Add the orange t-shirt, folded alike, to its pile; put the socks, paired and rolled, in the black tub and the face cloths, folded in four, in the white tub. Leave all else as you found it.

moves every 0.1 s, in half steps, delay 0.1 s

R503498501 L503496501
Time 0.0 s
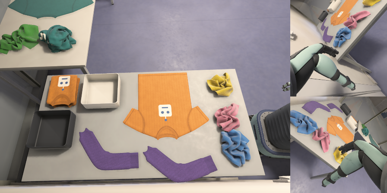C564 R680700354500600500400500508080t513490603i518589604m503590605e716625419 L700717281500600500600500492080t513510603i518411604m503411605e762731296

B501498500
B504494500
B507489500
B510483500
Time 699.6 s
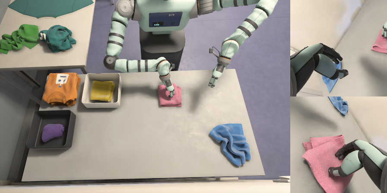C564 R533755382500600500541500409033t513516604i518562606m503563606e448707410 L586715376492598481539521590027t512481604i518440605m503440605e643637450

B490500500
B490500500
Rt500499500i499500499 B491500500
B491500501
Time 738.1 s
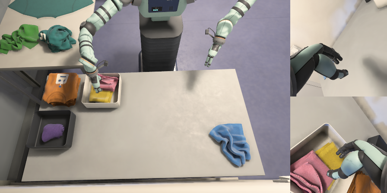C564 R430729383501593537498537407048t512509604i518569605m503569605e411695457 L586715406492598481539521590027t512481604i518440605m503440605e643637479

R499498531 B515500500
R498496533 B516500500
R499496531 B515500501
R500496528 B514500501
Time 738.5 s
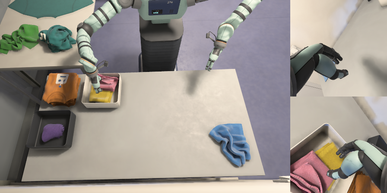C564 R430729382501593537498537407048t512509604i518569605m503569605e406695456 L586715399492598481539521590027t512481604i518440605m503440605e643637472

R500496528 B512500500
R501496525 B511500500
R499496522 B509500500
R500496516 B507500500
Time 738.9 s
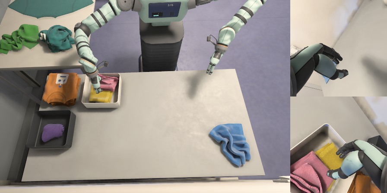C564 R430729382501593537498537407048t512509604i518569605m503569605e403694455 L587715394492598481538521590027t512481604i518440605m503440605e643637468

R500496512 B505500500
R501496509 B503500500
hold
hold
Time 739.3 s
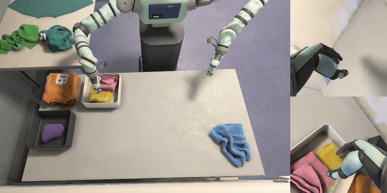C564 R430729382501593538498538407048t512509604i518569605m503569605e403693455 L587715392492598481538521590027t512481604i518440605m503440605e643637466

R500508504504502500500
R499520505512502500500
R499524505513502499500
R499522505513504499500
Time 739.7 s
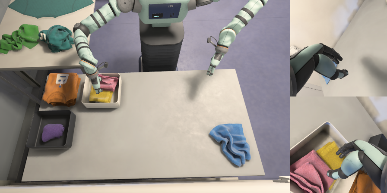C564 R430732383502590543497543410048t512509604i518569605m503569605e404694453 L587715392492598481538521590027t512481604i518440605m503440605e643637466

R500520507513504499500
R499520505513504499500
R499520505513504499500
R500518504512502500500
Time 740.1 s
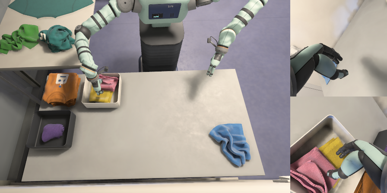C564 R429738384504585552495552415048t512509604i518569605m503569605e406696451 L587715392492598481538521590027t512481604i518440605m503440605e643637466

R500518504509502499500
R500518504504502500500
R500518504504500500500
R500518504504500500500
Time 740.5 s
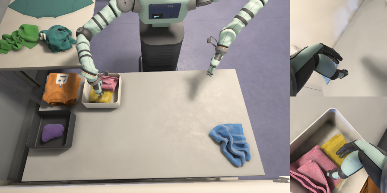C564 R429742385505582557493557418048t512509604i518569605m503569605e407697449 L587715392492598481538521590027t512481604i518440605m503440605e643637466

R502516503504500500500
R501514502504500500500
R499510503504500500500
R500508504503500501500
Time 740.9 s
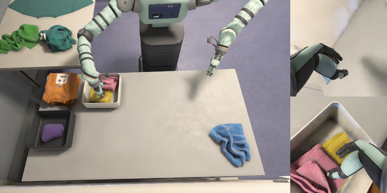C564 R429746385505580560494561421048t512509604i518569605m503569605e409699448 L587715392492598481538521590027t512481604i518440605m503440605e643637466

R501504509
R501502509
R500500512
R500500512
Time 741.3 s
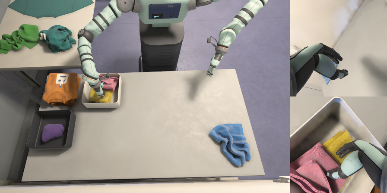C564 R429748386505579561494561421048t512509604i518569605m503569605e408700449 L587715392492598481538521590027t512481604i518440605m503440605e643637466

R500498507
R500496504
hold
hold
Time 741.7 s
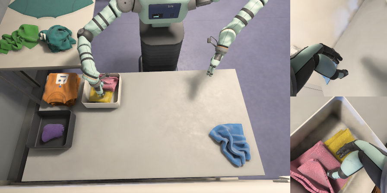C564 R429748387505579561494561421048t512509604i518569605m503569605e407699450 L587715392492598481538521590027t512481604i518440605m503440605e643637466

Rt500501500m500499500
R500498504503500501500
R500498504504500500500t500502500i500499500m500500501
R500498504504500500500t500506500i500497500m500499500
R500498507504500500500t500502500m500498500
R500498507504500500500t500505500i500497500
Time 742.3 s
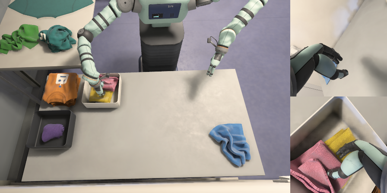C564 R429748388505577563494564423043t512512604i518568605m503569605e408699450 L587715392492598481538521590027t512481604i518440605m503440605e643637466

R500498507504500500500t500500501m500498500
R500498507t500505500i500497500
R500498507502500499500t501511498i499493499m500496499
R501498509502500499500t501516497i499490499m500494499
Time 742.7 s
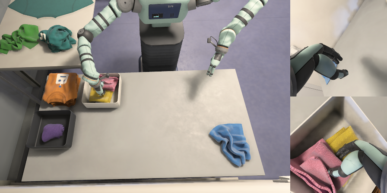C564 R429749389505575565494566425038t513515605i518565605m503567605e408699450 L587715392492598481538521590027t512481604i518440605m503440605e643637466

R501500509503500501500t501512498
R501498506503500501500t499492501i500504501m500500501
R501498506502500499500t499489502i501506501m500501501
R500498507502500499500t499489502
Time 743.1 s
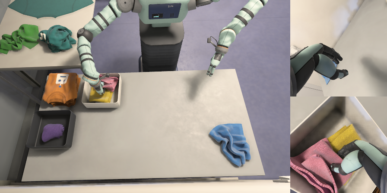C564 R429749390505574567494567426025t513523603i517560605m503562605e408699450 L587715392492598481538521590027t512481604i518440605m503440605e643637466

R500498507503500501500
hold
hold
hold
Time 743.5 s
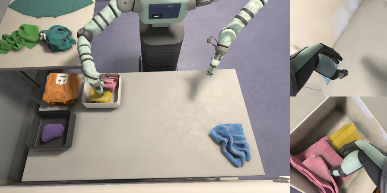C564 R429749391505573568494568427035t512515605i518563605m503563605e407699450 L587715392492598481538521590027t512481604i518440605m503440605e643637466

R501498506t500502500i500499500m500499500
R501500509t500503500i500498500m500498500
R500500507t501506499
R499498505t501513497i499493499m500496499
R500498507t502519495i499489498m500494498
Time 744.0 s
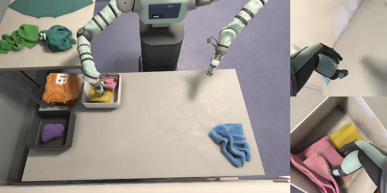C564 R429749392505573568494568427030t513519604i518562605m503561605e407699451 L587715392492598481538521590027t512481604i518440605m503440605e643637466

Rt501517495i499489497m500494498
R500498504t501511497i500493498m500495499
Rt500504499i500496499m500497500
Rt500501500i500498500m500499500
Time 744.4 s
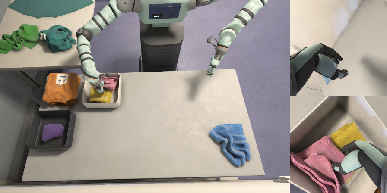C564 R429750393505573568494568427012t514531602i517554604m503556604e407699451 L587715392492598481538521590027t512481604i518440605m503440605e643637466

Ri500497500m500498500
Rt500501500i500497500
Rt500503500i500496500
Rt500506499i500495499m500497500
R500496504t500508498i500493498m500496499
Rt500511496i500491497m500495498
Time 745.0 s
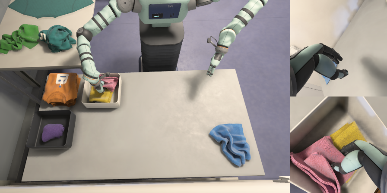C564 R429750393505573568494568427011t514530603i517554605m503555605e406699451 L587715392492598481538521590027t512481604i518440605m503440605e643637466

R499494503t500509497i500492498m500495499
Rt500510497i500492498
Rt500512496i500491497m500495499
Rt501513496i500490497m500495498
Rm501494498
Ri499489497
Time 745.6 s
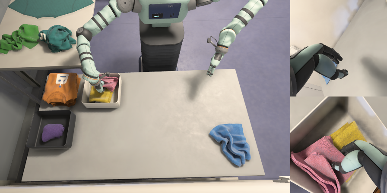C564 R429749393505573568494568427009t514532603i518553605m504553605e406699451 L587715392492598481538521590027t512481604i518440605m503440605e643637466

Rt500513495
R500496500m500494498
Rt500514495i500488496m500493498
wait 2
Rt500515494
Rm500493497
hold
R501496502497500499500
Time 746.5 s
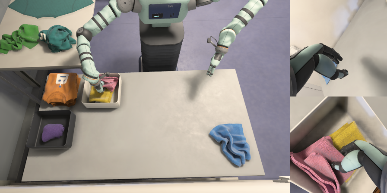C564 R429749393505573568494568427008t514532603i518553605m504553605e406699451 L587715392492598481538521590027t512481604i518440605m503440605e643637466

R502494499
R501490497496500500500
R501488497496500500500
R500486496496500500500
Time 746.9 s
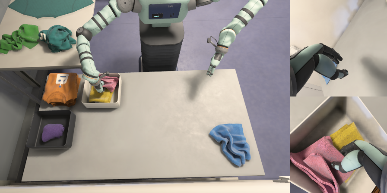C564 R429748392505575566494566425008t514532603i518553605m504553605e406698452 L587715392492598481538521590027t512481604i518440605m503440605e643637466

R500484493496500500500
R501482490496500500500
R502478487493500500500
R502478487
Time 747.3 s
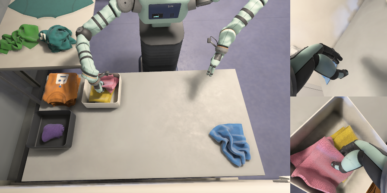C564 R429745389505578563494563423008t514532603i518553605m504553605e406697451 L587715392492598481538521590027t512481604i518440605m503440605e643637466

R500478488496500500500
R501486495
R502492499
hold
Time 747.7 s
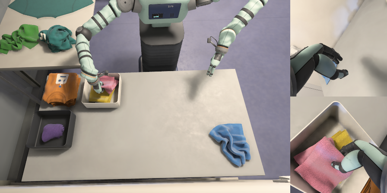C564 R429742387505579561494562421008t514532603i518553605m504553605e407696450 L587715392492598481538521590027t512481604i518440605m503440605e643637466

hold
hold
R501490495496498500500
R500484488494498501500e508508491
R501484486494498501500
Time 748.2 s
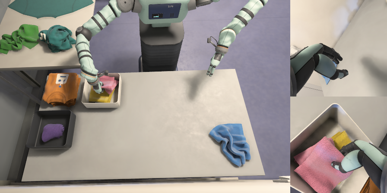C564 R429741386504580560494560420008t515532603i518553605m503553605e407696449 L587715392492598481538521590027t512481604i518440605m503440605e643637466

R501486486493498500500
R501486486493498500500
R500488488493498500500
R500490488491496501500
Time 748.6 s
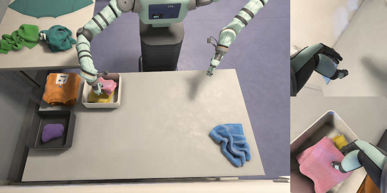C564 R429739382504583556495556417008t515532603i518553605m503553606e408696448 L587715392492598481538521590027t512481604i518440605m503440605e643637466

R501492486492496502500
R501494486494498501500
R501496486493498500500
R500498484491498501500
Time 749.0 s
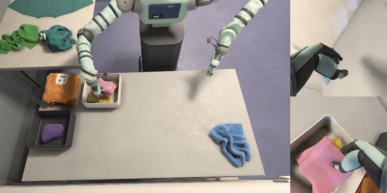C564 R429738378502586551497551414008t515533603i518553605m503553606e409697447 L587715392492598481538521590027t512481604i518440605m503440605e643637466

R500498484491498501500
R500498484491498501500
R501498486491498501500
R500498488491498501500
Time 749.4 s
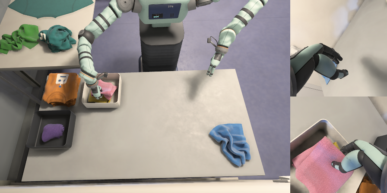C564 R429739374501589546498546411008t515533603i518553606m503553606e410698446 L587715392492598481538521590027t512481604i518440605m503440605e643637466

R499498489493498500500
R500500493493498500500
R501500497491498501500
R500502500491500501500
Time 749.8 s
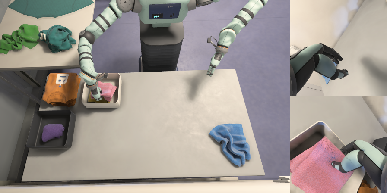C564 R429740372500591541499541409008t515533603i518554606m503553606e410700446 L587715392492598481538521590027t512481604i518440605m503440605e643637466

R499504503493500500500t500513495
R500506504495500499500
R500508504493500500500
R501512506494500501500
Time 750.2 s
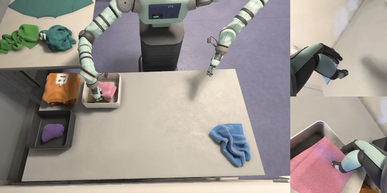C564 R428742372500593536499536407007t515533602i518554606m503553606e409701449 L587715392492598481538521590027t512481604i518440605m503440605e643637466

R501512506494500501500
R501506506
hold
hold
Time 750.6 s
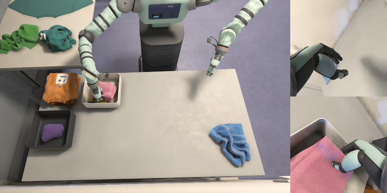C564 R429744373500594534499534406007t515533602i518554606m503553606e408703450 L587715392492598481538521590027t512481604i518440605m503440605e643637466

hold
R500502507502500499500
R500506512503500498500
R499508514504500500500
R499508514
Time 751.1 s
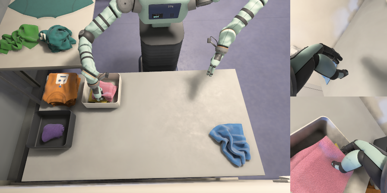C564 R428746374501593536499536407007t515533602i518554606m503553606e408703451 L587715392492598481538521590027t512481604i518440605m503440605e643637466

R501506513503500501500
R502504512504500500500
R501502511504500500500
R501500509504500500500
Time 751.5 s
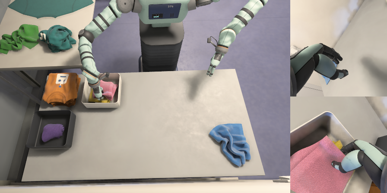C564 R429747377500592539499539408008t515533602i518554606m503553606e408703452 L587715392492598481538521590027t512481604i518440605m503440605e643637466

R501498509504500500500
R501496509
R501494509503500501500t499508498i499490497m500495498
R499494510t498498501i499496499m500499499
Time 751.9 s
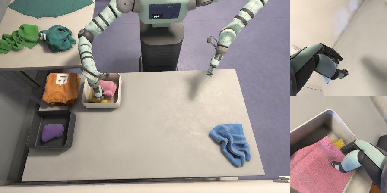C564 R428747378500591542499542409008t515533603i518554606m503553606e407703452 L587715392492598481538521590027t512481604i518440605m503440605e643637466

R501492509503500501500t498489502i499503500m500504500
R501492509504500500500t498492501i500501499m500502499
R501494509t498488500i500507499m500507499
R501494506502500499500t499494500i500502500m500501500
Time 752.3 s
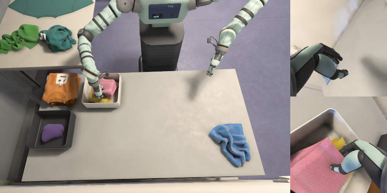C564 R428746380500590544499544410019t513524605i518555605m503555605e407702452 L587715392492598481538521590027t512481604i518440605m503440605e643637466

R501492506503500501500t500493500i500506500m500506500
R501492506503500501500t500498500i500502500m500502500
R500494504502500499500t500494500i500507500m500508500
R499496503502500499500t500499500i500502500m500502500
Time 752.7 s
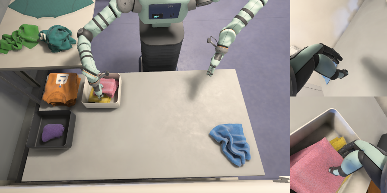C564 R429746381500589546499546411032t512517604i518561605m503561605e407701452 L587715392492598481538521590027t512481604i518440605m503440605e643637466

R500496500497500499500t500494500i500507500m500507500
R501496497491500501500t500498500i500502500m500502500
R500496493489500501500t500493500i500507500m500507500
R501496490488500500500t500498500i500502500m500501500
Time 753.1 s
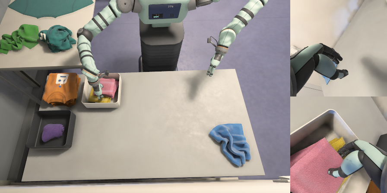C564 R428746380500591542499542409040t512513604i518566605m503566605e406701453 L587715392492598481538521590027t512481604i518440605m503440605e643637466

R502498487488500500500t501494500i500506500m500505500
R501498486488500500500t501498500i500501500m500501500
R500496488488500500500t500496500i500504500m500504500
R501496490488500500500t500497500
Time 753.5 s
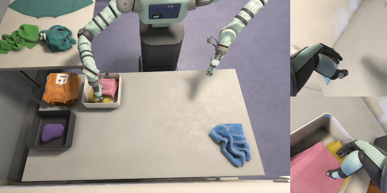C564 R429746376500594535499535406049t513509605i518570605m503570605e406703453 L587715392492598481538521590027t512481604i518440605m503440605e643637466

R501494495484500500500
R501492497482500501500
R501490497480500502500
R501488497479500500500e495516519
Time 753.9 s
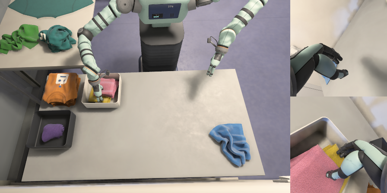C564 R429745374500598521499521402054t513506605i518573605m503572605e405704457 L587715392492598481538521590027t512481604i518440605m503440605e643637466

R500486500479500500500
R501484502481500499500
R501480502484500500500
R501476502488500500500
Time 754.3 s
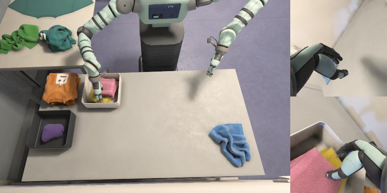C564 R429742373500600507499507400054t513506605i518573605m503572605e403706462 L587715392492598481538521590027t512481604i518440605m503440605e643637466

R499474503490500499500
R501470502488500500500
R501468502488500500500
R500468504491500501500
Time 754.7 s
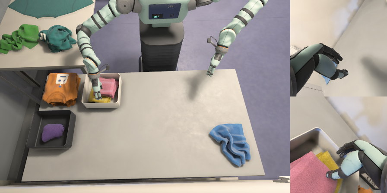C564 R429736373500600499499499400054t513506605i518573605m503572605e401705465 L587715392492598481538521590027t512481604i518440605m503440605e643637466

R500466504498500501500
R502468503504498500500t500501500i500499500
R505468504509498499500
R505468509510498501500
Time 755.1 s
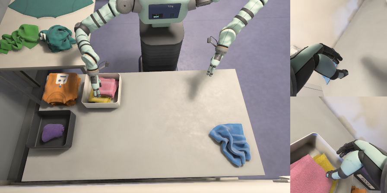C564 R429730374500600501500501400053t513506605i518572605m503572605e400700463 L587715392492598481538521590027t512481604i518440605m503440605e643637466

R505466513509498499500t500501500i500499500m500499500
R509464516509498499500m501500500
R510464517509498499500t500505500i500497500m500498500
R510464517509500499500t500501500i500499500
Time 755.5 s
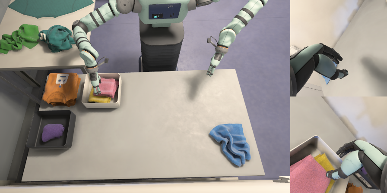C564 R431723377500600508501508400051t513508605i518571605m504572605e399695462 L587715392492598481538521590027t512481604i518440605m503440605e643637466

R511464519510500501500t500505500i500496500m500498500
R513464523510498501500t500499500i500499500m500499500
R512464525509498499500i500500501
R511464524509498499500t500499500i500501500
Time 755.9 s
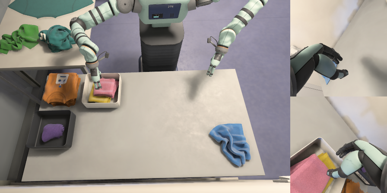C564 R433715381499599515502515401047t513509605i518569605m503570605e398688461 L587715392492598481538521590027t512481604i518440605m503440605e643637466

R506476515
hold
hold
R501498502
hold
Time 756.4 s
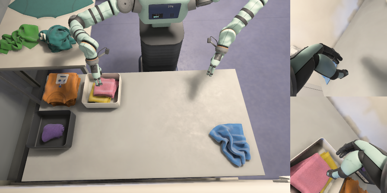C564 R434713383499599517503517402048t513509605i518569605m503570605e398686461 L587715392492598481538521590027t512481604i518440605m503440605e643637466

hold
R512502498504500500500m500499500
R523508492509500499500m500499500
R526512490510500501500t500505500i500497500
R526512490510500501500t500502500i500498500m500498500
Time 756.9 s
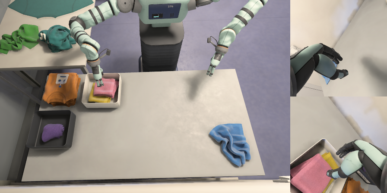C564 R437715381499598522503522402048t513509605i518569605m503570605e401687456 L587715392492598481538521590027t512481604i518440605m503440605e643637466

R527512491511500499500t500506500i500496500
R527512491511500499500t500499500i500499500
R527512491510500501500t500499500
R527510491510500501500t500499500m500499500
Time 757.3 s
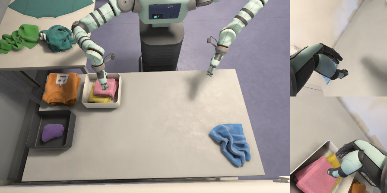C564 R442717379500596529503529404041t513513605i518566605m503568605e404688451 L587715392492598481538521590027t512481604i518440605m503440605e643637466

R526510490509500499500
R526512490509500499500
R527512491510500501500t500501500i500499500m500499500
R527512491510500501500i500499500
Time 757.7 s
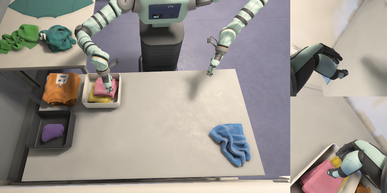C564 R448721377499593536503536407042t513512605i518567605m503567605e409689444 L587715392492598481538521590027t512481604i518440605m503440605e643637466

R526510490509500499500t500505500i500497500m500498500
R525510491509500499500t500501500i500499500m500499500e531514473
R514506497
hold
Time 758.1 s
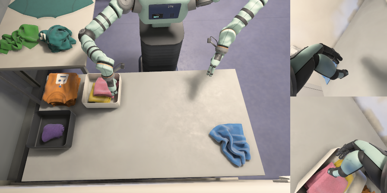C564 R454724374499590544503544410038t513514605i518565605m504566605e416691438 L587715392492598481538521590027t512481604i518440605m503440605e643637466

hold
hold
B503506500
B508516500
